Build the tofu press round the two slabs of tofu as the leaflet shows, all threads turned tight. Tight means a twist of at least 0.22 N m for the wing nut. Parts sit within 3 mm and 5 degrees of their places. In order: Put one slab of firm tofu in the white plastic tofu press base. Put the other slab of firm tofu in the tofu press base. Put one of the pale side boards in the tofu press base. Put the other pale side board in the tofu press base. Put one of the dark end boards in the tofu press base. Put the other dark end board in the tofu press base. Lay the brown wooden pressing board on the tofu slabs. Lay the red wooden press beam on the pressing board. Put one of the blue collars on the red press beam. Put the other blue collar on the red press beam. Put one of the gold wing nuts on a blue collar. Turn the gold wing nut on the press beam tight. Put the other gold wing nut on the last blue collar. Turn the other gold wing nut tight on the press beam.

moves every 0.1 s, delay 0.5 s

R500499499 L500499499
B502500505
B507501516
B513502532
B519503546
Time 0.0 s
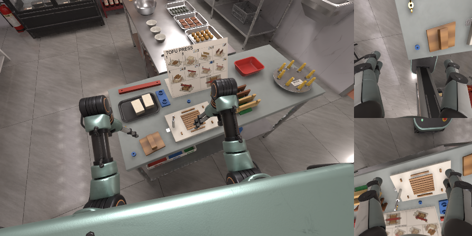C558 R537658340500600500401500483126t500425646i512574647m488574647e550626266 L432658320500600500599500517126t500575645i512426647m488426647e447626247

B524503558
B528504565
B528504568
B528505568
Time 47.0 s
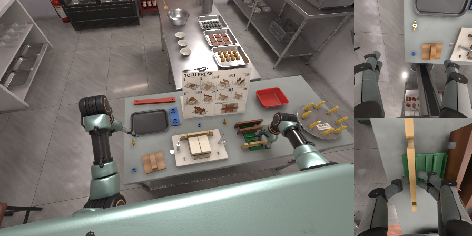C558 R616705336500600500483500599019t500481645i512518646m488518646e599613266 L432658320500600500599500517126t500575645i512426647m488426647e447626247

Rt500505500i500495500m500495500
Rt500505500i500495500m500495500
Rt500505500i500495500m500495500
Rt500504498i500497499m500498499
Rt500512494i500491496m500492496
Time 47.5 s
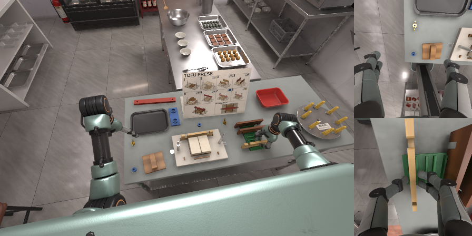C558 R616705336500600500483500599016t500483646i512516647m488516646e599613266 L432658320500600500599500517126t500575645i512426647m488426647e447626247

Rt500519490i500486493m500486493
Rt500521489i500484492m500484493
Rm500484493
R499496499i500484493
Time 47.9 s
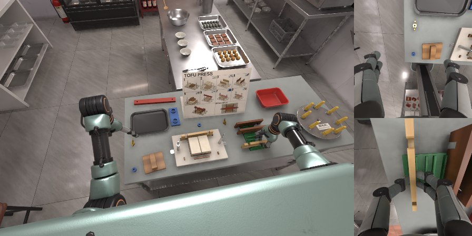C558 R616705336500600500483500599009t500486646i512512647m488512647e599613266 L432658320500600500599500517126t500575645i512426647m488426647e447626247

R499493499
R499487498
R497482498
R490479495500501500500
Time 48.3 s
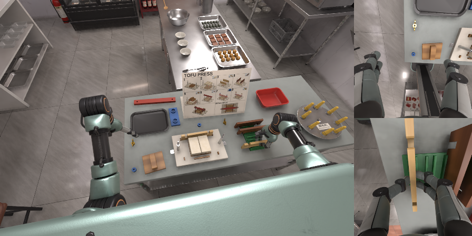C558 R616705336500600500483500599006t500488645i512511646m488512646e599613265 L432658320500600500599500517126t500575645i512426647m488426647e447626247

R480478490500502500500
R468481485500503500500
R457486480500504500500
R451491478500505501500
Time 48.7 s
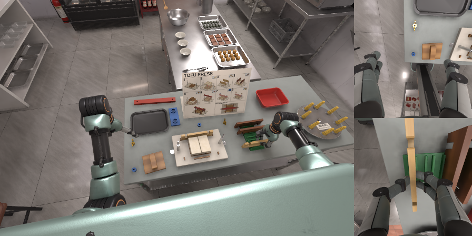C558 R615701336500600500483500599006t500488645i512511646m488512646e602611263 L432658320500600500599500517126t500575645i512426647m488426647e447626247

R449493477500505501500
R449494477499505500500
R448494477499505500500
R448493477500505500500
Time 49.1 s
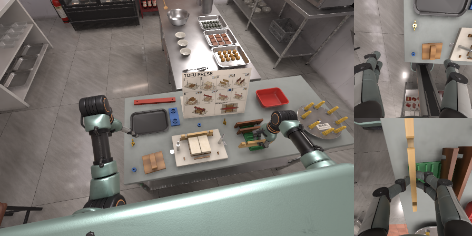C558 R605694331500600500487500599006t500488645i512511646m488511646e604611256 L431658320500600500599500517126t500575645i512426647m488426647e447626247

R449493477500505500500
R453494478500504501500
R458495481500504501500
R470496486500503500500
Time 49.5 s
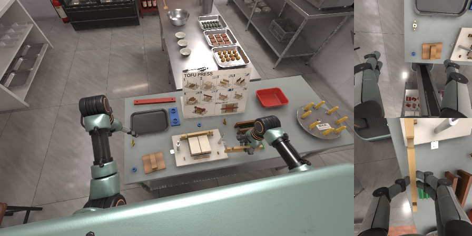C558 R583691322500600500494500600006t500488645i512511646m488511646e599616246 L432658320500600500599500517126t500575645i512426647m488426647e447626247

R480497491499502500500
R491498495
hold
hold
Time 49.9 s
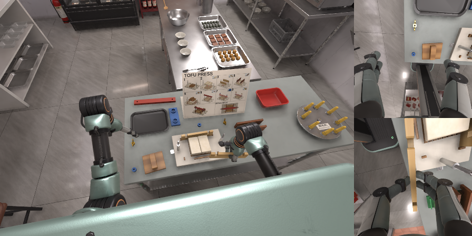C558 R562689312500600500501500600006t500488645i512511646m488511646e583623236 L432658321500600500599500517126t500575645i512426647m488426647e447626247

hold
B500499501
B501496511
B502491528
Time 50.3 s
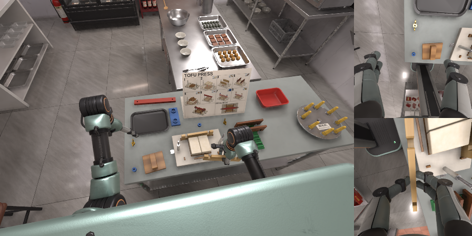C558 R555688309500600499504501600006t500488645i512511646m488511646e572626232 L432658321500600500599500517126t500575645i512426647m488426647e447626247

B503486544
R501500500 B504482553
B504482552
B503486543
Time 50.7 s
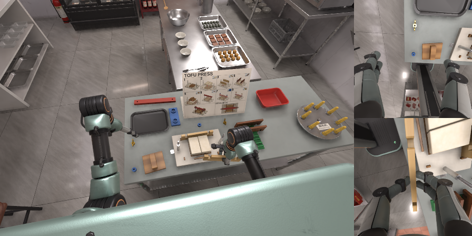C558 R555688309500600499504501600006t500488645i512511646m488511646e572626232 L432658321500600500599500517126t500575645i512426647m488426647e447626247

B502491529
hold
hold
R498498498501500500500
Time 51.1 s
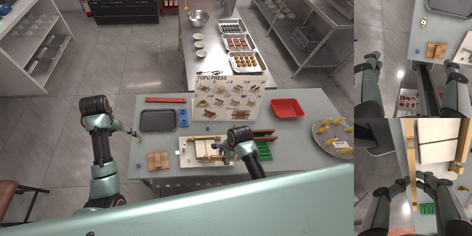C558 R555688309500600499504501600006t500488645i512511646m488512646e572626230 L432658321500600500599500517126t500575645i512426647m488426647e447626248

hold
hold
hold
hold
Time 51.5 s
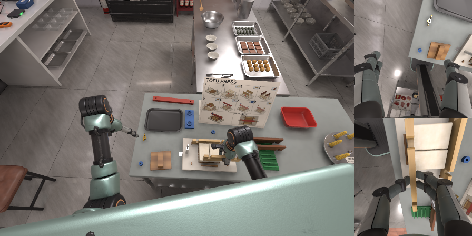C558 R554688309500600499504501600006t500488645i512511646m488511646e572626232 L431658320500600500599500517126t500575645i512426647m488426647e446626247

hold
hold
R494499498
R489501497
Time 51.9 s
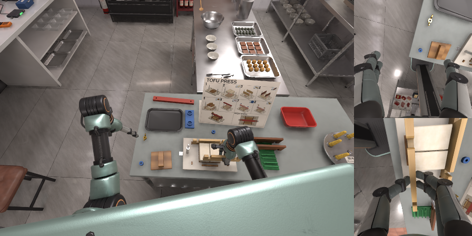C558 R555688309499600500504500600006t500488645i512511646m488511646e572626232 L432658321500600500599500517126t500575645i512426647m488426647e447626247

R483503497
R479504496
R478505496
R480506496
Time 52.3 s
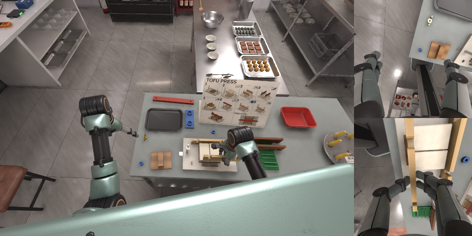C558 R554688309500600500504500600006t500488645i512511646m488511646e572626232 L432658321500600500599500517126t500575645i512426647m488426647e447626247

R488504498
R495503499
hold
R500500499
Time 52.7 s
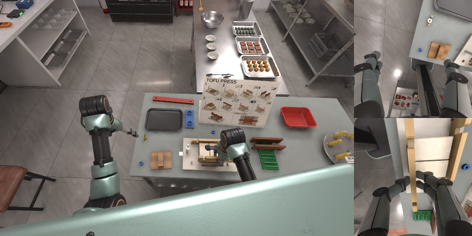C558 R547690308499600500504500600006t500488645i512511646m488512646e563627230 L432658321500600500599500517126t500575645i512426647m488426647e447626247

hold
hold
R499501498502500498500
R499504498503500497500
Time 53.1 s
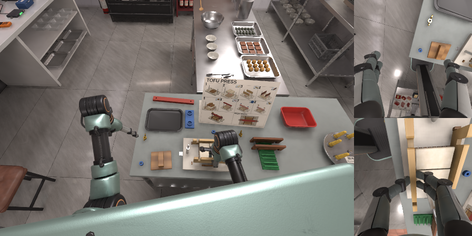C558 R542692307500600500504500600006t500488645i512511646m488512646e556628229 L432658321500600500599500517126t500575645i512426647m488426647e447626247

R499508499502500497500
R499512500501500497500
R499513500
R500511499
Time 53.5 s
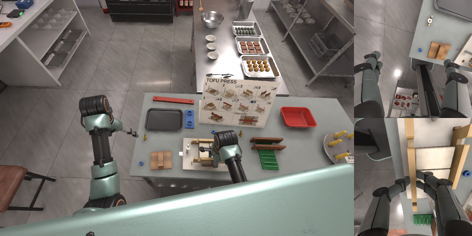C558 R542692307500600500504500600006t500488645i512511646m488512646e555628229 L432658321500600500599500517126t500575645i512426647m488426647e447626247

R501508499
R501505499
R499501498
R497500497
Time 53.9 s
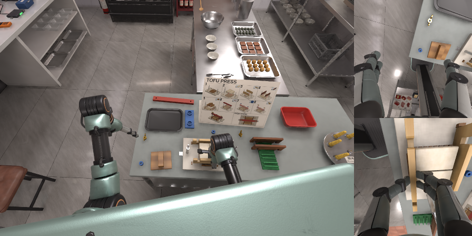C558 R542698308504600503504497600006t500488645i512511646m488512646e552627228 L432658321500600500599500517126t500575645i512426647m488426647e447626247

R498501497
R500503498500500501500
R502505499500500503500
R503505500500500504500
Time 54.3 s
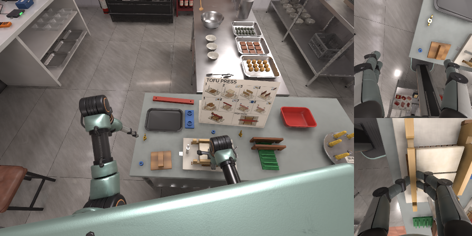C558 R542700307504600503504497600006t500488645i512511646m488512646e552627228 L432658321500600500599500517126t500575645i512426647m488426647e447626247

R502503500
Rt500519491i500483492
R500499499
hold
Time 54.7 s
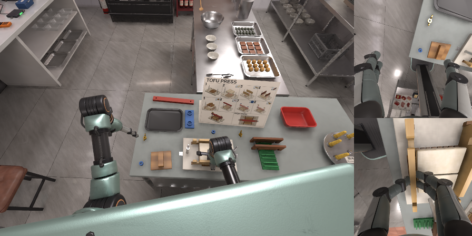C558 R542702307503600503504497600006t500488645i512511646m488511646e553627228 L432658321500600500599500517126t500575645i512426647m488426647e447626247

hold
hold
R500500499
hold
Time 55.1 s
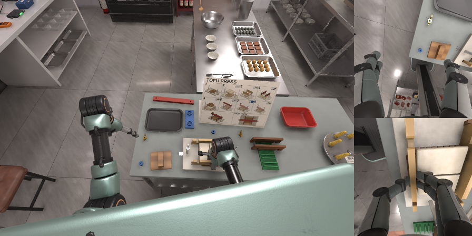C558 R542703307500600503504497600006t500488645i512511646m488511646e555627229 L432658321500600500599500517126t500575645i512426647m488426647e447626247

hold
Rt500510496i500491497m500492497
Rt500499500i500499500m500499500
Rt500498500i500501500m500501500
R500501499t500498500i500503500m500503500
Rt500497500i500504500m500504500
Rt500493500i500509500m500508500
Rt500493500m500507500
hold
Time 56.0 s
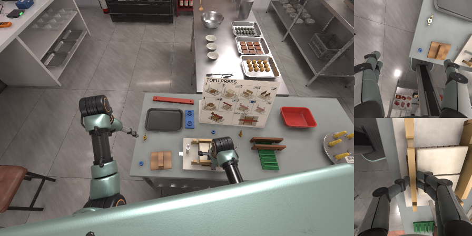C558 R542703307500600503504497600008t500486645i512512647m488512646e555627229 L432658321500600500599500517126t500575645i512426647m488426647e447626247

Ri500502500
Rt500499500
R500496500
R500490499
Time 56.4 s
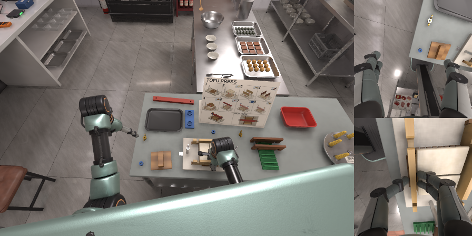C558 R542703307500600503504497600019t500482645i512518647m488517646e555627229 L432658321500600500599500517126t500575645i512426647m488426647e447626247

R504484499
R510478499
R521475499
R534477499
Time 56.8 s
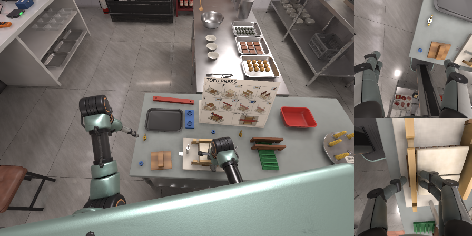C558 R542703307500600503504497600026t500478645i512521647m488521646e555627229 L432658321500600500599500517126t500575645i512426647m488426647e447626247

R544480499
R551483498499500501500
R552485499
R553486499499500500500
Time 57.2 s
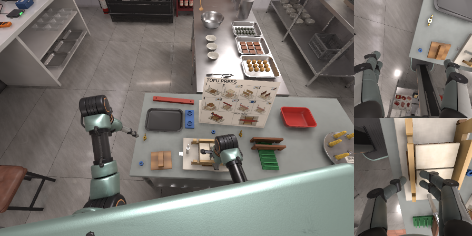C558 R545696307500600503504497600026t500478645i512521647m488521646e557627228 L432658321500600500599500517126t500575645i512426647m488426647e447626247

R552488502
R550492507
R549498513
R547504519
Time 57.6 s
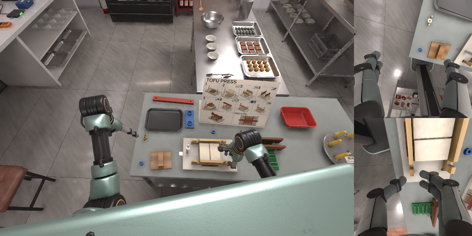C558 R564687307500600502504498600026t500478645i512521647m488521646e582623229 L432658321500600500599500517126t500575645i512426647m488426647e447626247

R546508524499500500500
R545511527
R544512527
R542512526
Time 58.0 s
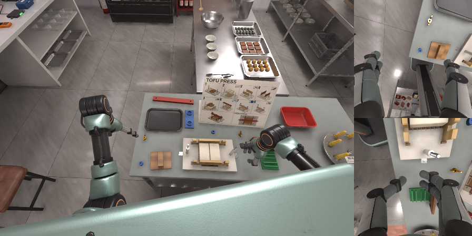C558 R587684310500600502504498600026t500478645i512521647m488521646e611605236 L432657321500600500599500517126t500575645i512426647m488426647e447626247

R536511522
R527511516500499499500
R517510510
R508506505
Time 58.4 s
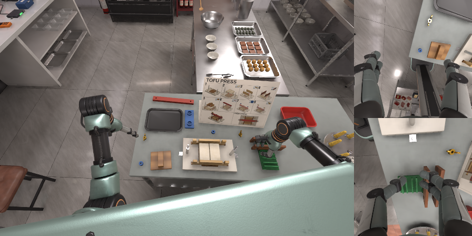C558 R607688320499600500504500600026t500478645i512521647m488521646e616600245 L432658321500600500599500517126t500575645i512426647m488426647e447626247

R502503501
hold
hold
hold
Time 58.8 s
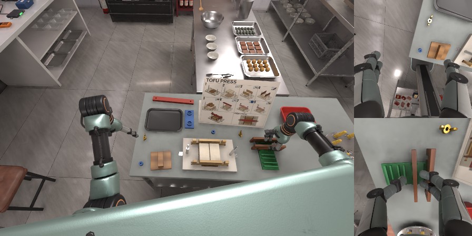C558 R622694330499600500504500600026t500478645i512521647m488521646e612604256 L431658320500600500599500517126t500575645i512426647m488426647e447626247

hold
hold
hold
R499498498
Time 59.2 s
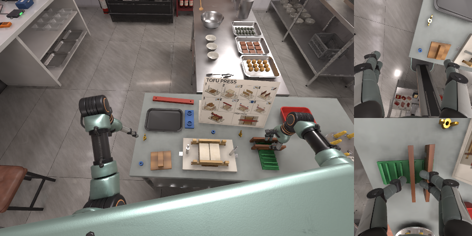C558 R623695331500600500503500600026t500478645i512521647m488521646e610606258 L432658320500600500599500517126t500575645i512426647m488426647e447626247

R499497498
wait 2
R499499499
R499500499t500503500i500497500m500497500
R499503499t500505499i500496499m500497499
R499508498t500502500i500498500m500498500
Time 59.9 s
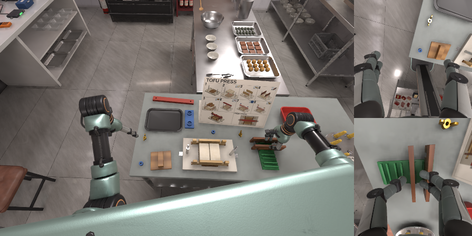C558 R623695330500600500503500600026t500478645i512521647m488521646e610605258 L432658320500600500599500517126t500575645i512426647m488426647e447626247

R499515498t500505498i500496499m500496499
R499520499t500499501i500500501m500500501
R499517499
R499511499t500498501
R499505499
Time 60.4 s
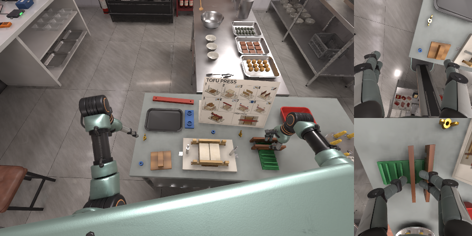C558 R623696330500600500503500600022t500480645i512519647m488519646e610606258 L432658320500600500599500517126t500575645i512426647m488426647e447626247

hold
hold
R500499498
hold
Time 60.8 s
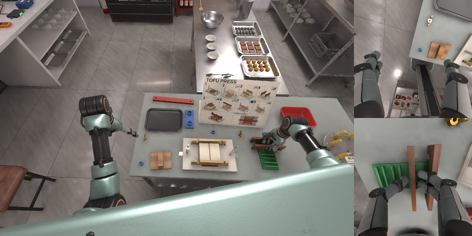C558 R623704330500600500503500600020t500481645i512518647m488518647e605609261 L432658320500600500599500517126t500575645i512426647m488426647e447626247

hold
Rt500505500i500494500m500494500
hold
Rt500505500i500493499m500494500
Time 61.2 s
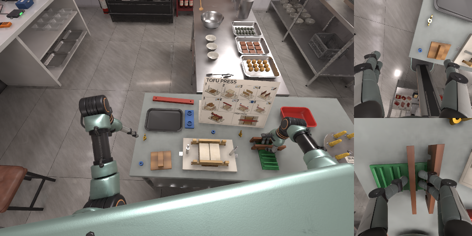C558 R623705330500600500503500600021t500481645i512519647m488519647e604610262 L432658320500600500599500517126t500575645i512426647m488426647e447626247

Rt500505500i500493499m500494500
Rt500505500i500494500m500494500
Rt500501500i500499500m500499500
Rt500508496i500494497m500494497
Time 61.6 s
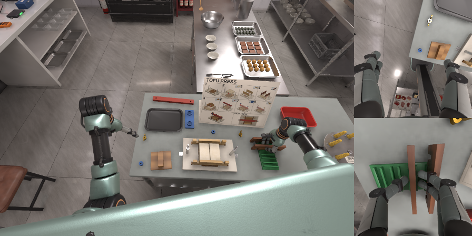C558 R623705330500600500503500600017t500483645i512516647m488517647e604610262 L432658320500600500599500517126t500575645i512426647m488426647e447626247

Rt500516492i500488494m500488494
Rt500522489i500483492m500483492
hold
R499497499
R499495499i500483492
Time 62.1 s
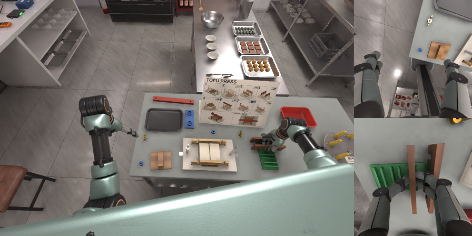C558 R623705330500600500503500600009t500486646i512512648m488512648e604610262 L432658320500600500599500517126t500575645i512426647m488426647e447626247

R499491499
R499486499
R496479498500497500500
R490472496500493500500
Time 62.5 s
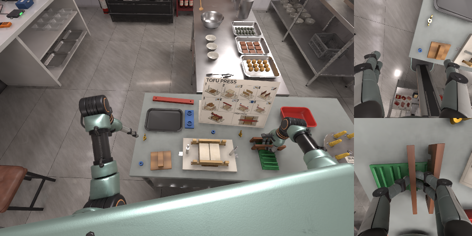C558 R623705330500600500503500600006t500488645i512511647m488511647e604610262 L432658320500600500599500517126t500575645i512426647m488426647e447626247

R481467495500487500500
R471465492500480500500
R463465491500475501500
R459466490499473501500
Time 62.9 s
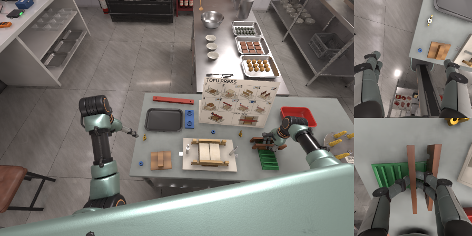C558 R623702330500600500503500600006t500488645i512511647m488511647e606609260 L432658320500600500599500517126t500575645i512426647m488426647e447626247

R457467490499471500500
R458469490500470500500
R457473490500470500500
R457479490500470501500
